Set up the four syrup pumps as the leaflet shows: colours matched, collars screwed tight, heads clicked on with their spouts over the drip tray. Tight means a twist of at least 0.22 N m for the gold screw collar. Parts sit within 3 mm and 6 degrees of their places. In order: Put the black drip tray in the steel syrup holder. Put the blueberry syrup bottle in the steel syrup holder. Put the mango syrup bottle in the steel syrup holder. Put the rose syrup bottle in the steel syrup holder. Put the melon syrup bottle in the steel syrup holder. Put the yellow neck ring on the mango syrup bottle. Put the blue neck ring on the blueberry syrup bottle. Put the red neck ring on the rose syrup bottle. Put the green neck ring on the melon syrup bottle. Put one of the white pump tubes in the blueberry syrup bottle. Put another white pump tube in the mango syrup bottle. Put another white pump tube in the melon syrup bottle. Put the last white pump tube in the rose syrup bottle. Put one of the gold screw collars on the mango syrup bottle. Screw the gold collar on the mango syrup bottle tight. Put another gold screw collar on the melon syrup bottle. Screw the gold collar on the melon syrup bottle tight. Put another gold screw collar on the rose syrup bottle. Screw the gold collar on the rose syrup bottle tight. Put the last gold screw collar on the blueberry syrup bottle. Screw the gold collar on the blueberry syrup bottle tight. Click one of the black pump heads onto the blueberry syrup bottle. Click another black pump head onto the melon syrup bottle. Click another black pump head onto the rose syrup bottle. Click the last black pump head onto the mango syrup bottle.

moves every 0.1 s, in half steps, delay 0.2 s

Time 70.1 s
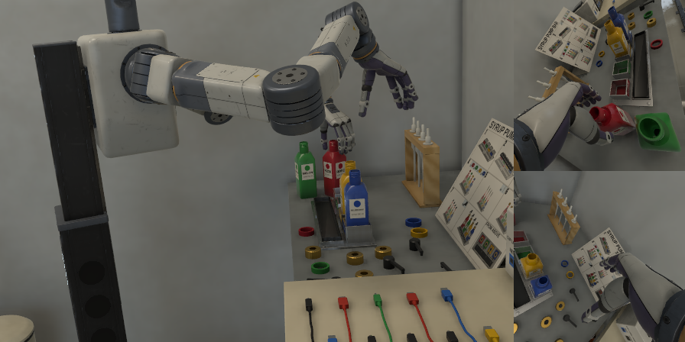C515 R568559584500600500586500551096t515488623i521606624m504606625r487607622l472604602e514538500 L553610703500600500447500585069t515496625i520412625m504411625r488411621l473413610e465568710

L499526498t500496500i500505500m500505500r500505500l499498498
Lt500496500i500505500m500505500r500505500l499497498
Lt500496500i500505500m500505500r500505500
Lt500496500i500505500m500505500r500505500l500502499
Lt500496500i500505500m500505500r500505500l500505500
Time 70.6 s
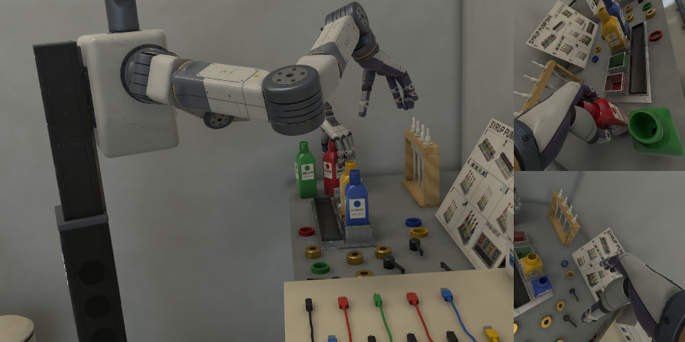C515 R568559584500600500586500551096t515488623i521606624m504606625r487607622l472604602e514538500 L553618702500600500447500585057t515491625i521420625m504419625r488419621l473415609e465571708

Lt500501500i500501500m499500500r500506500l500507500
Lt501484498i500508499m500503499r500502500l500507500
Lt502467494i499515497m500507498r500503499
Lt503457488i499521495m501511497r500505499
Lt503459489
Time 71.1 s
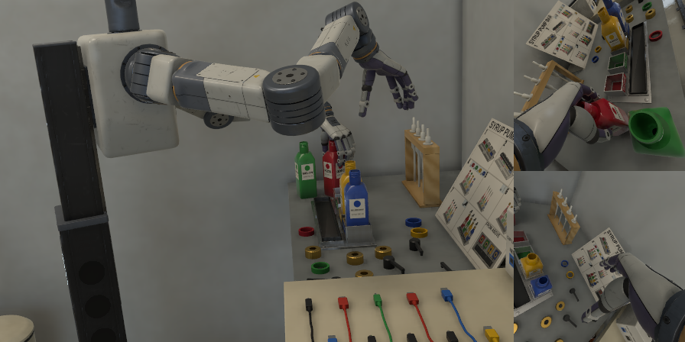C515 R568559584500600500586500551096t515488623i521606624m504606625r487607622l472604602e514538500 L553618702500600501447500585052t515489624i521423625m504422625r487423622l473423609e464571708

Lt503458488i500524494m500514497l500503500
Lm500514497r501506499
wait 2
L502476499499492498500
L501454497499482498500
L502440492500472500500
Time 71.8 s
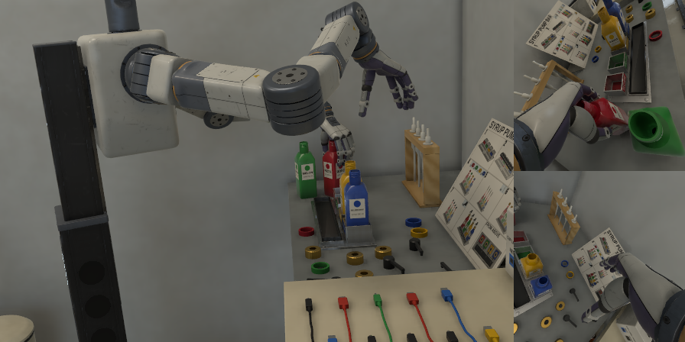C515 R568559584500600500586500551096t515488623i521606624m504606625r487607622l472604602e514538500 L553618703500600501447500585049t516488625i521423625m504423625r487423621l473427609e464571708

L500440481500466500500
L502450473500464500500
L503460467500464500500
L506472461500464500500
L506476456500464500500t501458487e492512498
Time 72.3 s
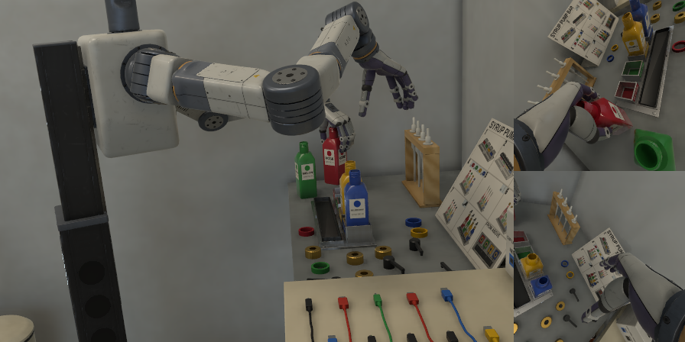C515 R568559584500600500586500551096t515488623i521606624m504606625r487607622l472604602e514538500 L554606699500600500428500569049t516488625i521423625m504423625r488423621l473427609e459573711

L506480449500464500500e496512493
L507482446500464500500e500514486
L507484444500464500500e506514480
L505488447500464500500e507514477
L505492452500464500500e509514476
